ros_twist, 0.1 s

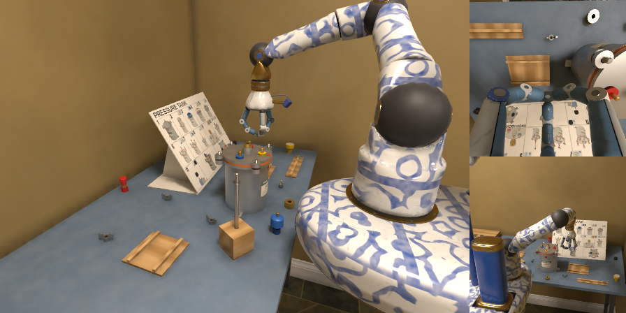R 405 -310 176, 1 -1 -100, 54 84 0, 15, tips 0 -16 132, 14 8 133, -14 8 132. Base. Camera 201 533 453, 30 -88 -38, -95 -32 0

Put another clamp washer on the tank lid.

twist: {linear: {x: 0.131, y: 0.208, z: 0.105}, angular: {x: 0.00, y: 0.00, z: 0.00}}
gripper: {position: 0.000}
thumb: {thumb_x: 0.000, thumb_y: 0.000, thumb_z: 0.000}
index: {index_x: 0.000, index_y: 0.000, index_z: 0.000}
middle: {middle_x: 0.000, middle_y: 0.000, middle_z: 0.000}
cmd_vel: {linear: {x: 0.000, y: 0.000}, angular: {z: 0.00}}
